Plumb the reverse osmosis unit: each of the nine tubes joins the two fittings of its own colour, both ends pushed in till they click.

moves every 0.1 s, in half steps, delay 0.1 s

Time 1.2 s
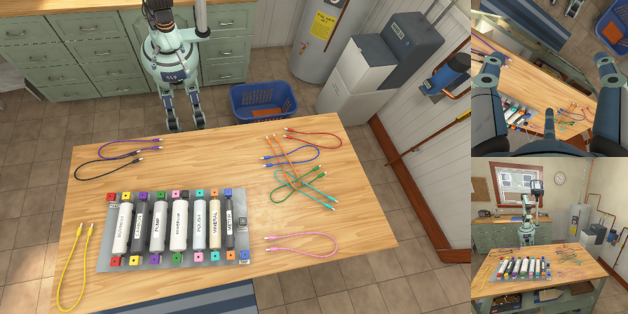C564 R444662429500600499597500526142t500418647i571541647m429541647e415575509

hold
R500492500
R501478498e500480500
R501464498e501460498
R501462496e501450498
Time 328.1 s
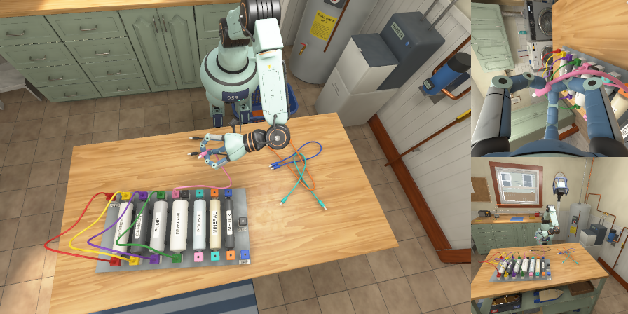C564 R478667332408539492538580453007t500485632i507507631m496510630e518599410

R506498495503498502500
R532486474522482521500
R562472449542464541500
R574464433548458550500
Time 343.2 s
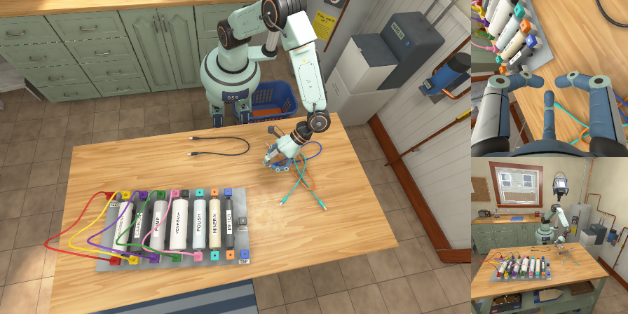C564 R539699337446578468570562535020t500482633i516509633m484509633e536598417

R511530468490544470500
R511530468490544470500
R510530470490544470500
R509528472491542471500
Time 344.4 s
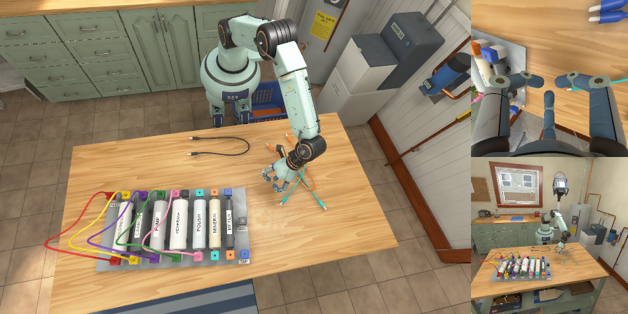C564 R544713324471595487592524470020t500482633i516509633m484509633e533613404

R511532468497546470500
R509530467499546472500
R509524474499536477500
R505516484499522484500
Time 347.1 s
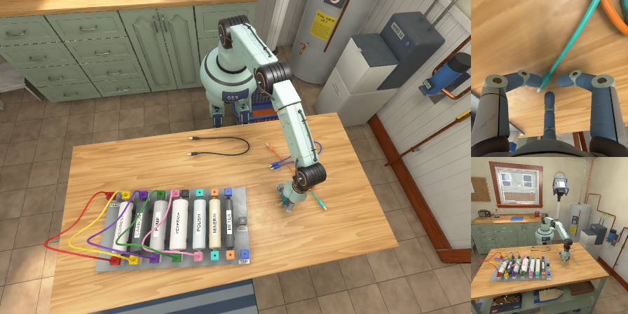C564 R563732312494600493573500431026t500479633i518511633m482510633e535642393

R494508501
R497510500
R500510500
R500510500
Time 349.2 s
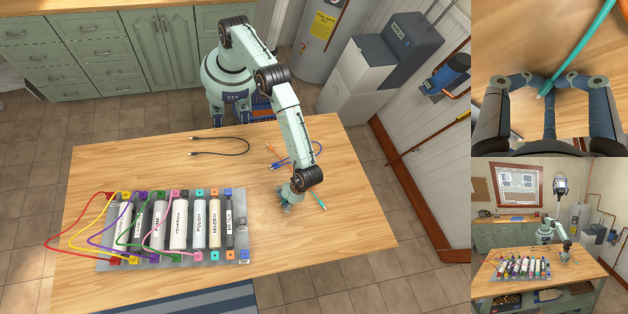C564 R562736312494600493573500432019t500481633i514508633m484510633e535644393

Rt500510494i490494492m514492491
Rt500510494i489494491
Rt500509495m510493494
Rt500509495i492494494
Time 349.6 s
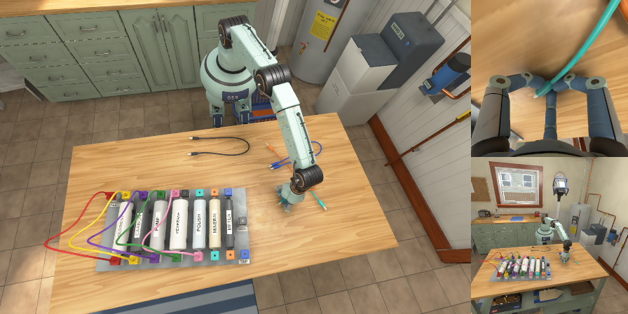C564 R562736312494600493573500432010t500483632i510507630m492508629e535644393

R500502500
Rt500510495i492493494
hold
R500502500
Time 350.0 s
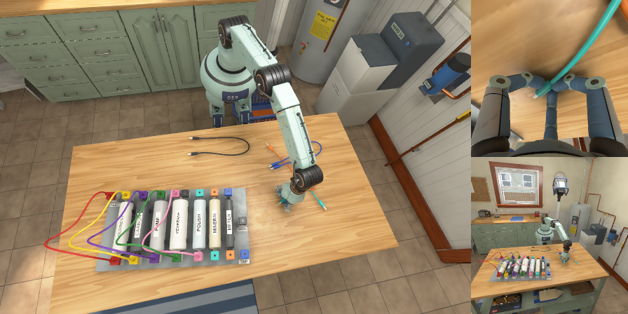C564 R562736312494600493573500432010t500483632i509507630m494508629e535644393

hold
R498504499t500511494i491493493m506492494
hold
Ri490493493m507491494
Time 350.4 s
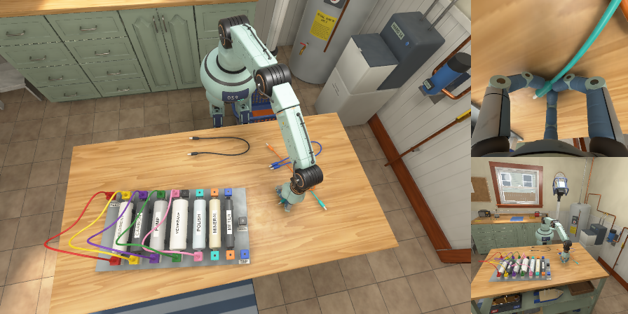C564 R562736312494600493573500432009t500484632i509507630m494509629e535644393

R500500500t500512493i489491491m508490492
R500492500t500514492i487491490m510489491
R500484500t500513492
R500478500t500511494i491493493m506491494
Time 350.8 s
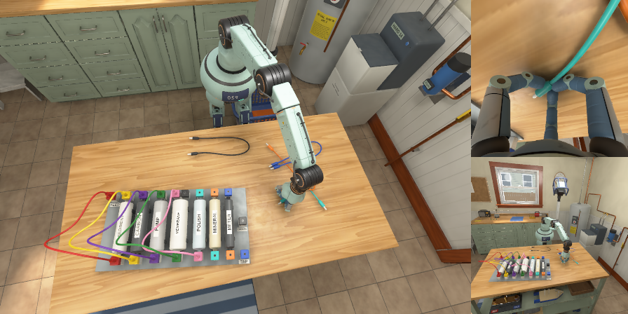C564 R562734312494600493573500432009t500484632i509507631m495509630e535643393

R500474500
R500468500
R500468500
R500482500
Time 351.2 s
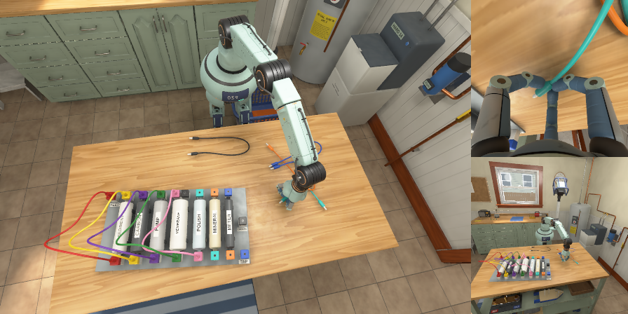C564 R562729312494600493573500432009t500484633i509507631m495509630e535640393

hold
hold
hold
R506472512497490508500
R512440524491480516500
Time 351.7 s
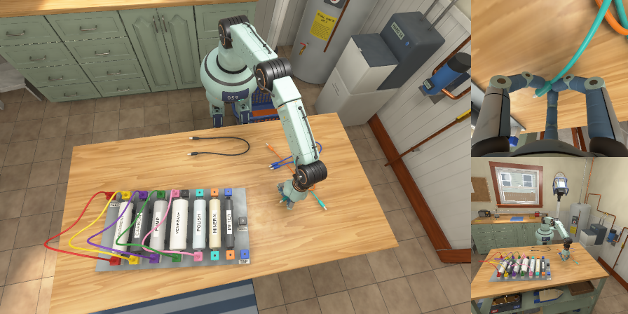C564 R562727313493600493574500432009t500484633i509507631m495509630e535636395

R518410536485470524500t500512493i490492492m507490493
R519398544483464530500i491492493m506491494
R521390545482460531500t500513492i489491491m507490492
R521388545482460531500t500512493i490492492m507490493
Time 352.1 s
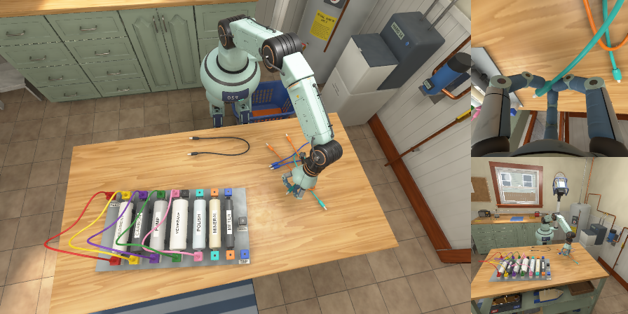C564 R565711319481596481585506448008t500484633i508507631m495509630e539619403

R521388545483462530500t500513492i489492490m509489491
R519384544483462530500t500514491i488491488m510488489
R518384543482462531500t500515491i487490488m511487489
R515384541482462531500
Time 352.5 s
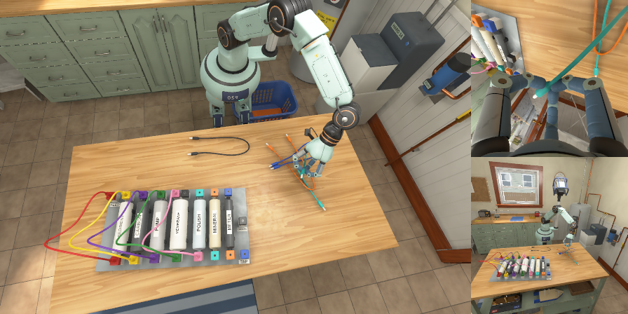C564 R569685328470586460594521474007t500485632i507506631m496510630e540599419

R513384537482462531500
R509386534483462530500
R507396528485466526500
R505402524485468526500
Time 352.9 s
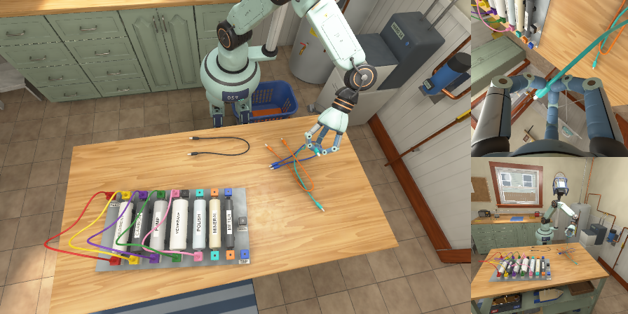C564 R572660336467572439592540497007t500486632i507506631m496510631e537585434

R502408521487470525500
R502406521485470524500t500515491i486490487m511486488
R500406520485470524500
R500404517485468524500
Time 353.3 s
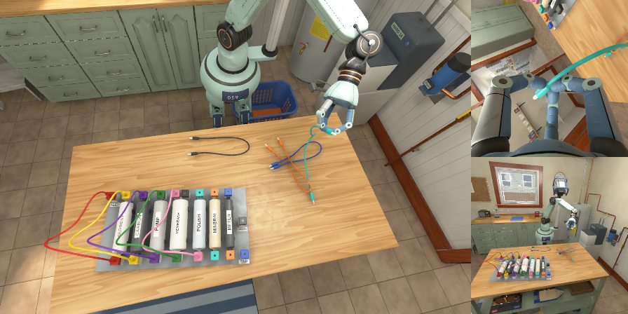C564 R572639341471558424582556512006t500486632i507506631m496510631e530577445

R498404516485468524500
R498406516485470524500
R500404517484468525500
R500404517485468524500
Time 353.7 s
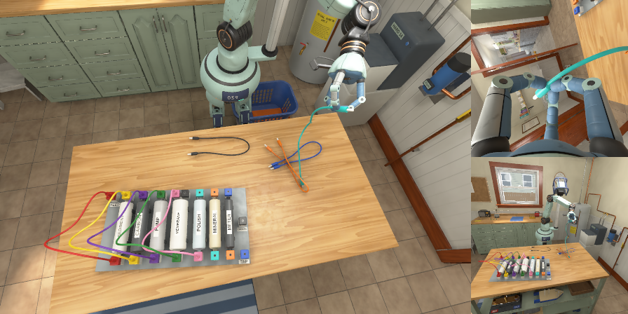C564 R573617344482544412566572522006t500486633i506506631m496510631e520571455

R497404518487468525500
R495410516485470524500
R496426512487476518500
R500450507493484512500
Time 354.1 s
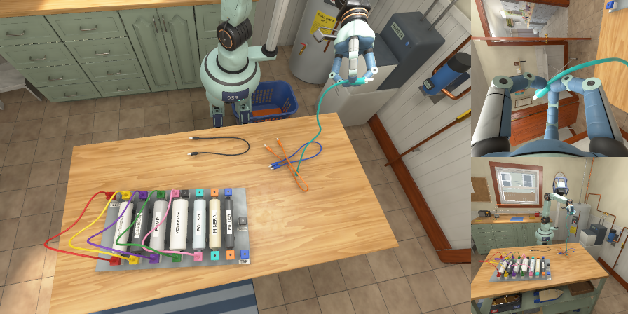C564 R573596348497531405546585527006t500486633i506506631m496510631e510568465

R500472503497490508500
R502488501498496503500
hold
R500498500
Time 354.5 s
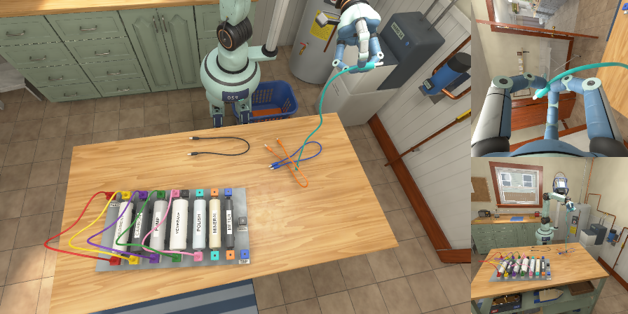C564 R573589349503528404538589527006t500486633i506506631m496510631e507567468

hold
hold
hold
hold
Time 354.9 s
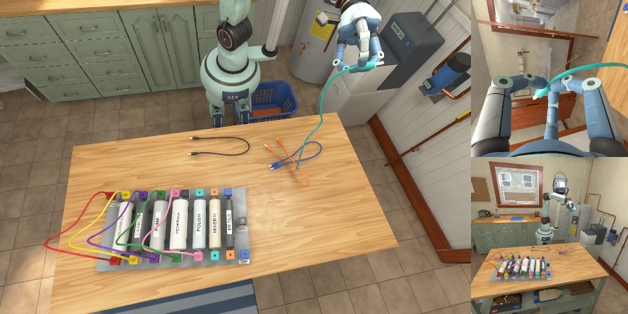C564 R573589349503528404538589527006t500486633i506506631m496510631e507567468

hold
hold
hold
hold
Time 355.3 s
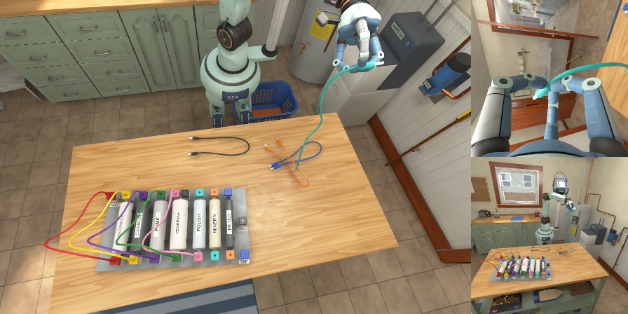C564 R573589349503528404538589526006t500486633i506506631m496510631e507567468

hold
hold
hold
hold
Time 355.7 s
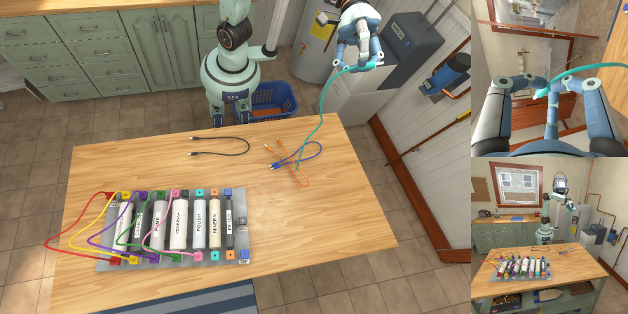C564 R573589349503528404538589526006t500486633i506506631m496510631e507567468

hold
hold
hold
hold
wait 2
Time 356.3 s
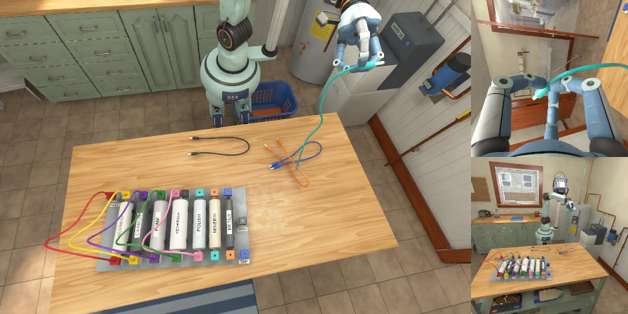C564 R573589349503528404538589526006t500486633i505506631m496510631e507567468

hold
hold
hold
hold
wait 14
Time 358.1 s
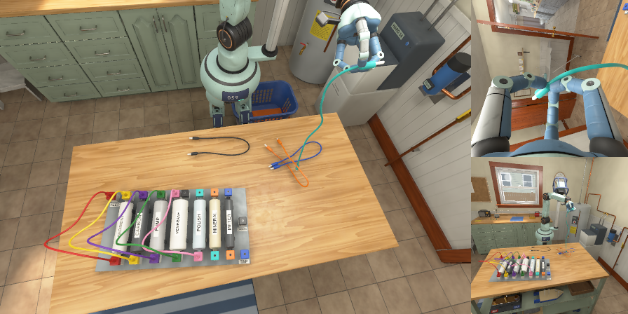C564 R573589349503528404538589526006t500486633i505506631m496510631e507567468

Rt500515490i487489487m511485487
hold
hold
Rm512485487
hold
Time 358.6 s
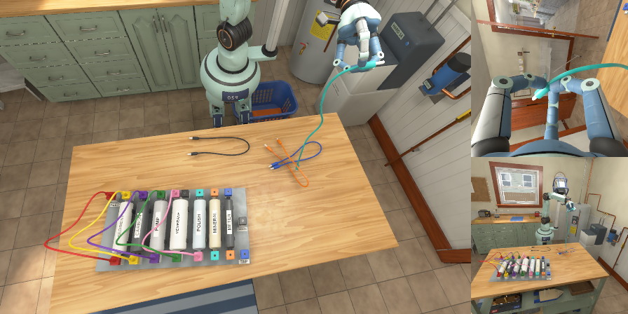C564 R573589349503528404538589526005t500486633i505506632m496510631e507567468

hold
hold
hold
hold
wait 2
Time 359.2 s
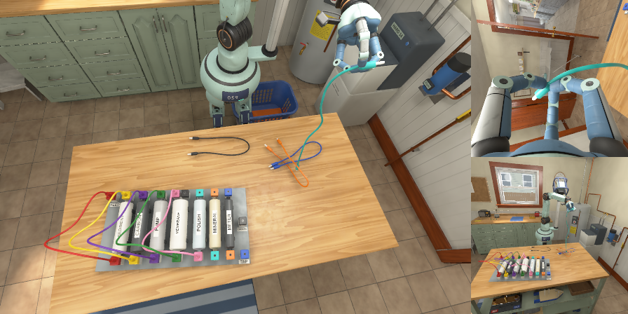C564 R573589349503528404538589526005t500486633i505506632m497510631e507567468

hold
hold
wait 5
Rt500516490i487490486
hold
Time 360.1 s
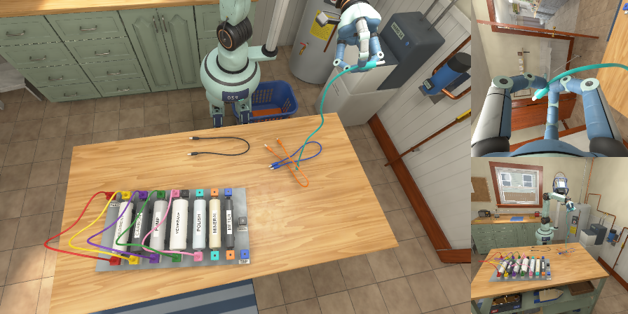C564 R573589349503528404538589526005t500486633i504506632m497510631e507567468

hold
Rm512485486
Ri487489486
hold
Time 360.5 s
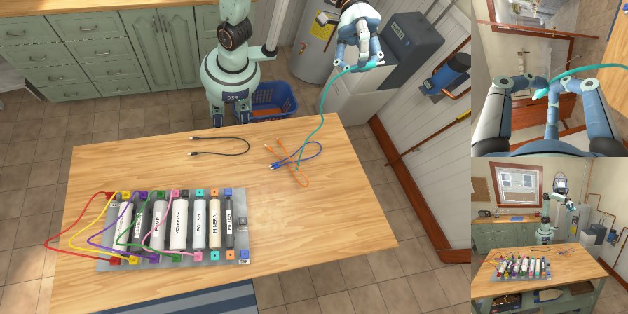C564 R573589349503528404538589526005t500487633i504506632m497510631e507567468

R504500501
R514500501500498500500t500516489
R528502503500496500500
R540502503500496500500
R548502503501496498500
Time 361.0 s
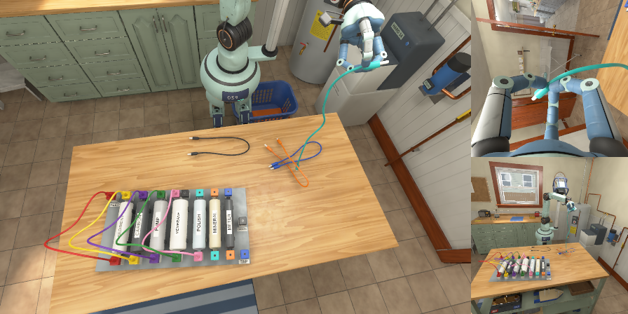C564 R576589349504528404538588527004t500487633i504506632m497510631e508567467

R550502502501496498500
R552504504500494497500
R552502504500494497500
R549502504501496498500
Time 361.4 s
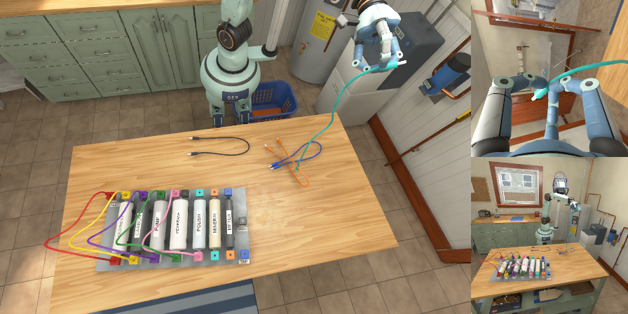C564 R587589350507528404538588529004t500487633i504506632m497510631e513568463

R549500504501496498500
R552502504501494498500
R550502502500494497500
R546502502
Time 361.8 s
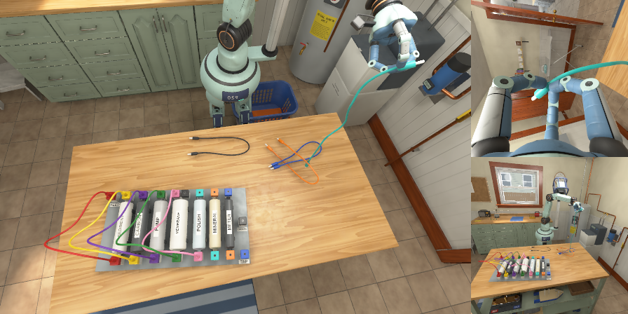C564 R598590351511529405538587531004t500487633i504506632m497510631e519570460

R535500503500496500500
R520500503
R512500501
hold
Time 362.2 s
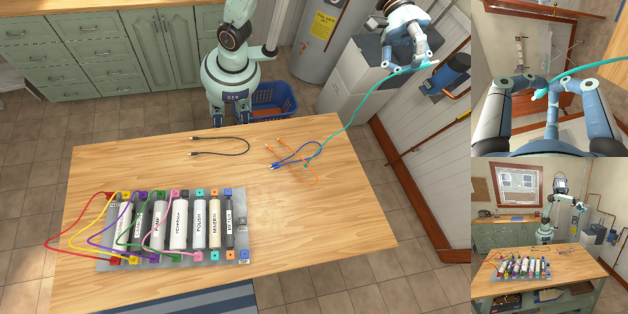C564 R606590351513529405538587532004t500487633i504505632m497510631e524571458

R503500500
hold
hold
hold
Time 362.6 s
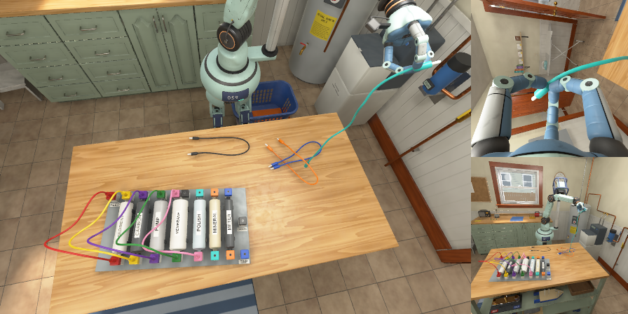C564 R606590351513529405538587532004t500487633i504505632m497510631e524571457

hold
hold
hold
hold
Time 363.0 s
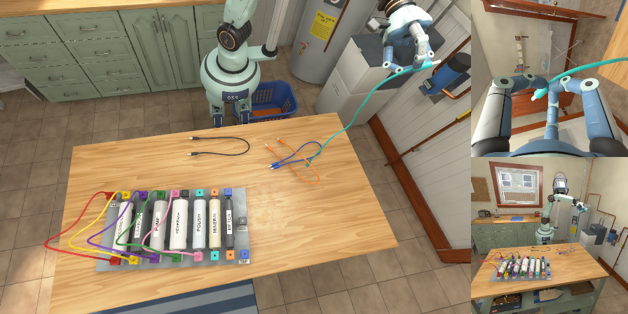C564 R606590351513529405538587532004t500487633i504505632m497510631e524571457

hold
hold
hold
hold
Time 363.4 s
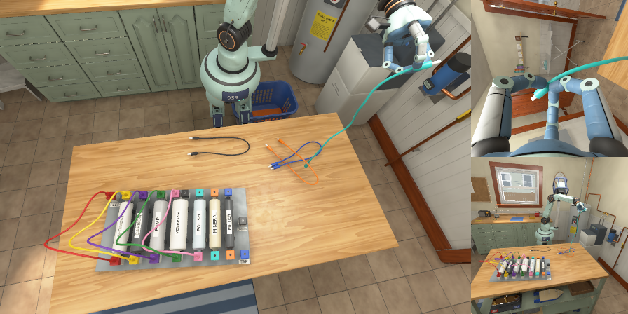C564 R606590351513529405538587532004t500487633i504505632m497510631e524571457

hold
hold
hold
hold
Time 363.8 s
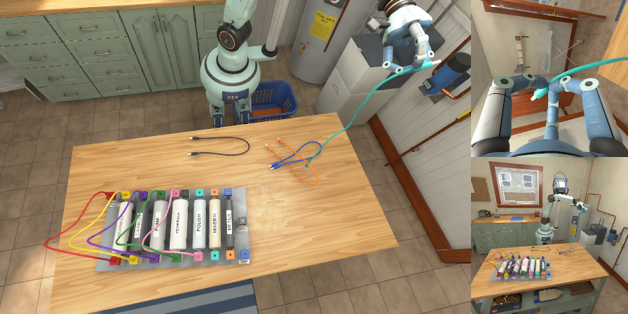C564 R606590351513529405538587532004t500487633i504505632m497510631e524571457

hold
hold
hold
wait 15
R512500501502500491500
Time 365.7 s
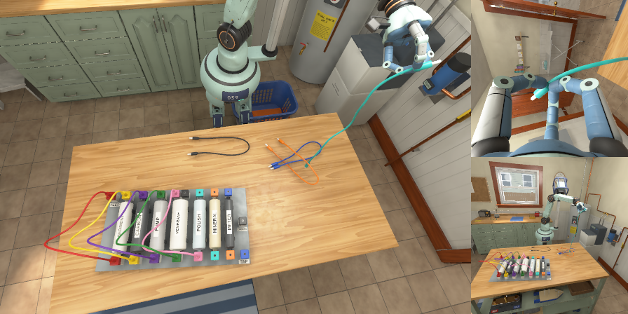C564 R606590351513529405538587532004t500487634i504505632m497510631e524571457

R524502501506502482500
R536504499509502474500
R541506498510502470500
R541506498511502468500
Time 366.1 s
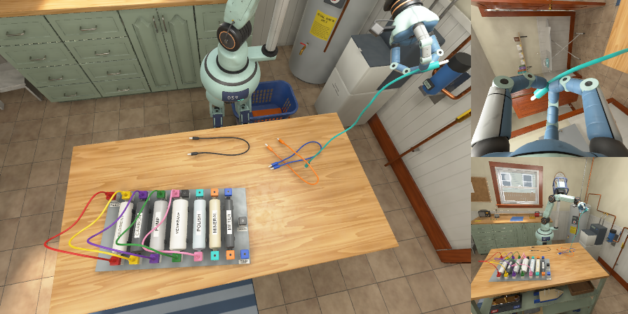C564 R613591351517531407553577536004t500487634i504505632m497510631e528573456

R544504498511502468500
R544504498509502467500
R544506498509504467500
R543504499511504466500
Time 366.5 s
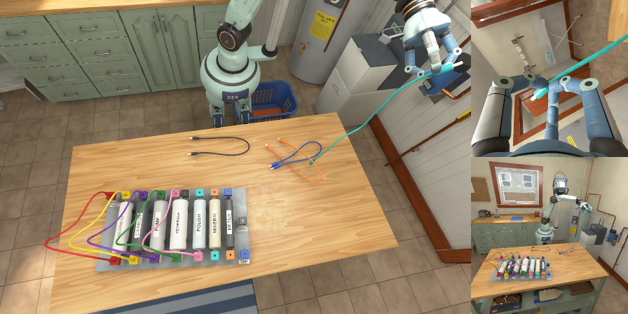C564 R622592351523534409569561540004t500487634i504505632m497510631e532575454

R540506500511502468500
R531504498508500476500
R518502499504500485500
R510500500502500491500
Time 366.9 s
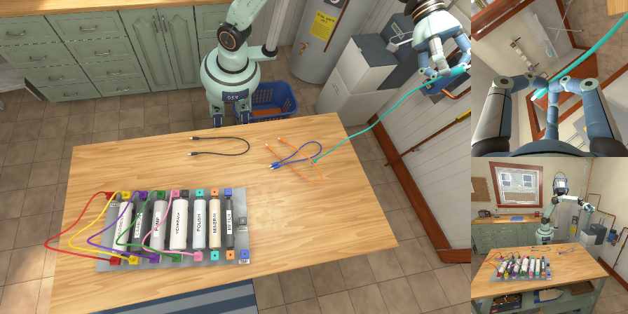C564 R629593351528535411580543542004t500487634i504505632m497510631e537577451

R507500500502500494500
hold
R503500500t500517489
hold
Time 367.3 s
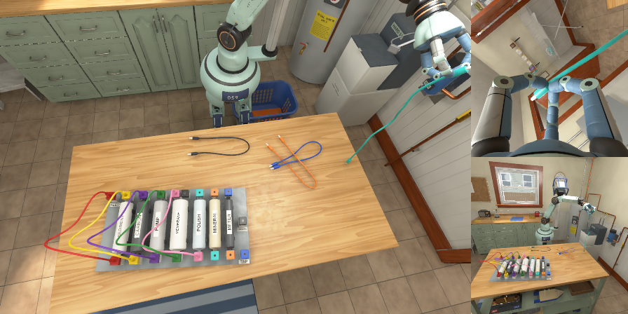C564 R631593351529535411581540542004t500487634i504505632m497510631e538578451

Rm512485486
Rt500517488i487490486
hold
hold
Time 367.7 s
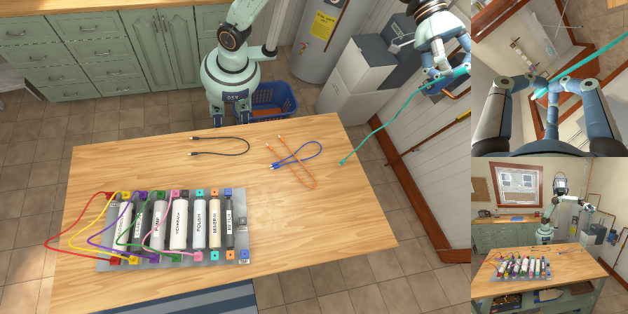C564 R631593351529535411581540543004t500487634i504505632m497510631e538578451

hold
hold
hold
hold
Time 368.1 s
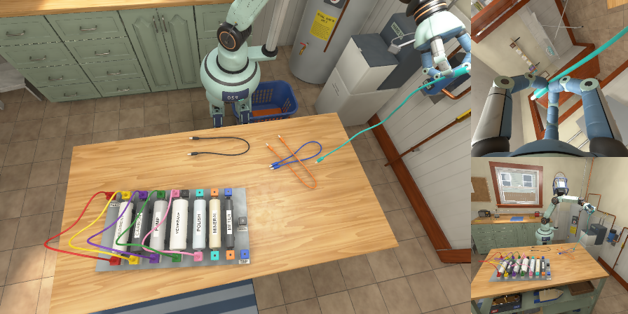C564 R631593351529535411581540543004t500487634i504505632m497510631e538578451

hold
hold
hold
hold
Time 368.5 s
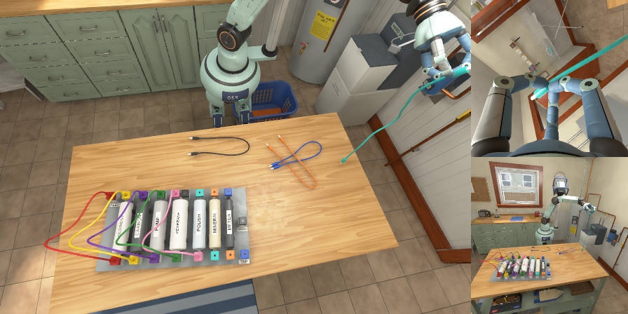C564 R631593351529535411581540543004t500487634i504505632m497510631e538578451

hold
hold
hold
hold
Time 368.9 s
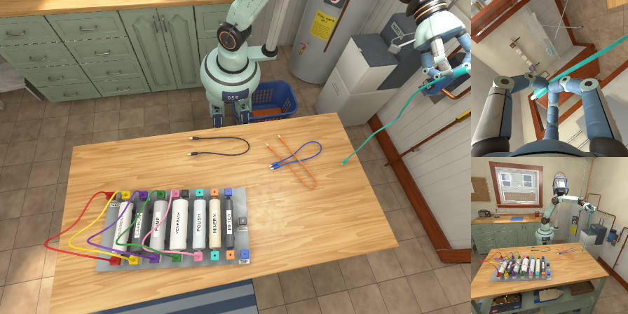C564 R631593351529535411581540543004t500487634i504505632m497510631e538578451

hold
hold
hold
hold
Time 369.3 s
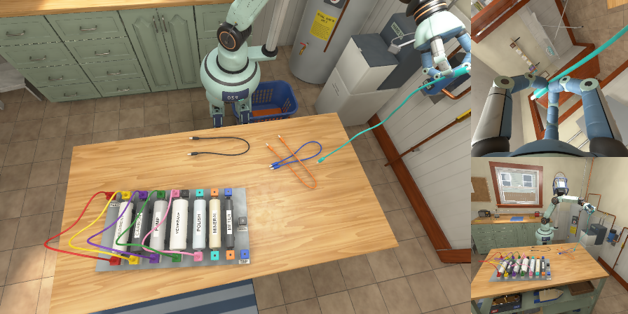C564 R631593351529535411581540543004t500487634i504505632m497510631e538578451

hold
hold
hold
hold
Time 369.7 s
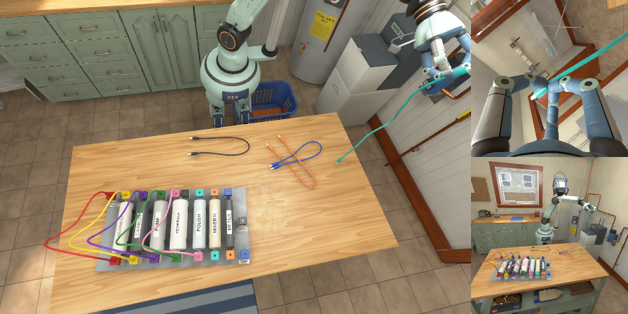C564 R631593351529535411581540543004t500487634i504505632m497510631e538578451

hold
Rm513485486
hold
hold
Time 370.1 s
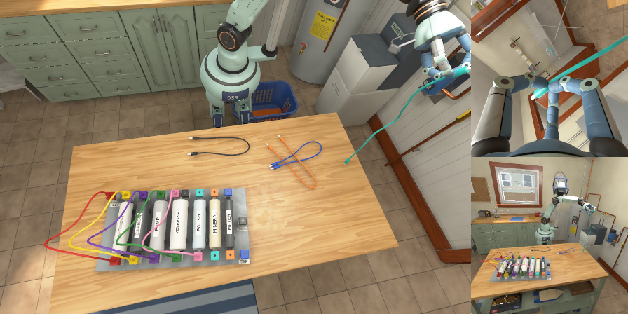C564 R631593351529535411581540543004t500487634i504505632m497510631e538578451

hold
hold
hold
hold
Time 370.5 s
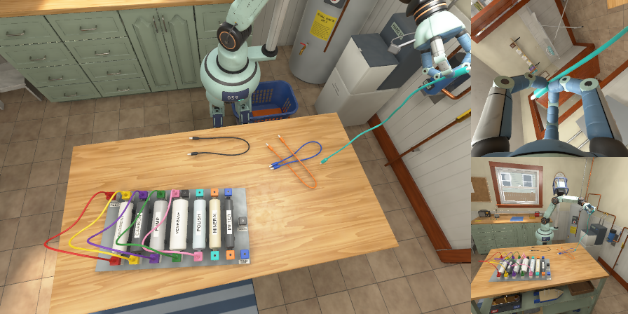C564 R631593351529535411581540543003t500487634i504505632m497510632e538578451

hold
hold
hold
hold
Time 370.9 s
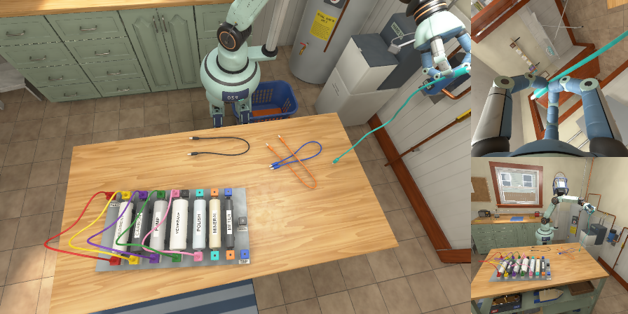C564 R631593351529535411581540543003t500487634i504505632m497510632e538578451

hold
hold
hold
hold
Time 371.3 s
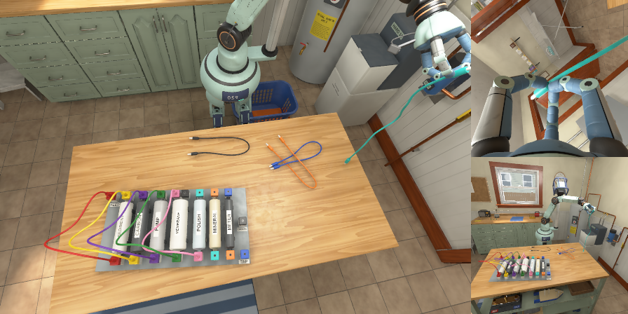C564 R631593351529535411581540543003t500487634i504505632m497510632e538578451

hold
hold
hold
hold
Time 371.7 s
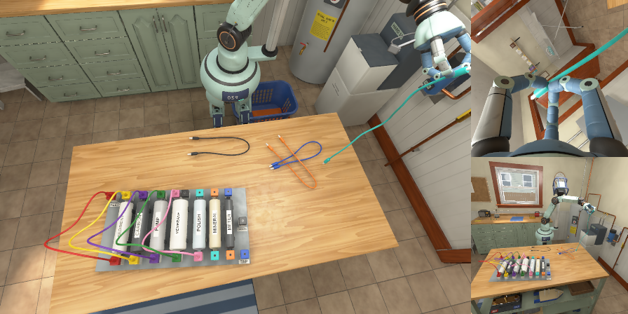C564 R631593351529535411581540543003t500487634i504505632m498510632e538578451

hold
Ri486490485
hold
hold
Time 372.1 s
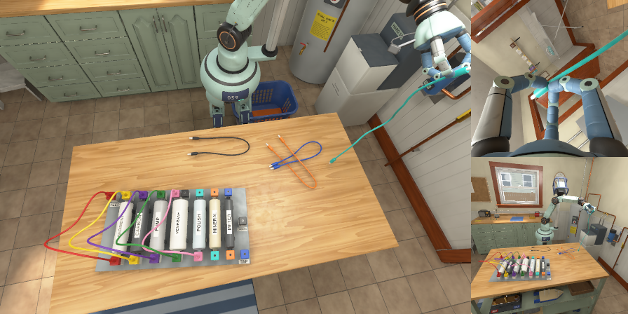C564 R631593351529535411581540543003t500487634i504505632m497510632e538578451

hold
Rt500518487
hold
hold
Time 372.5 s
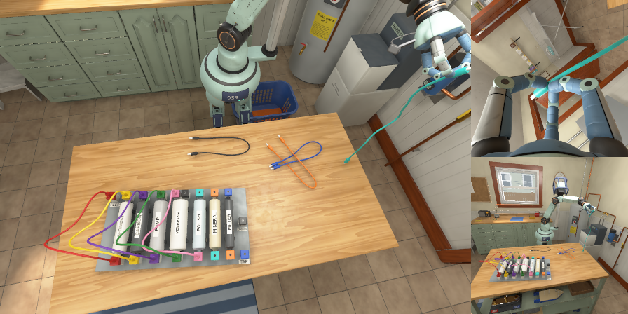C564 R631593351529535411581540543003t500487635i504505632m497510632e538578451

Rm513484485
hold
hold
hold
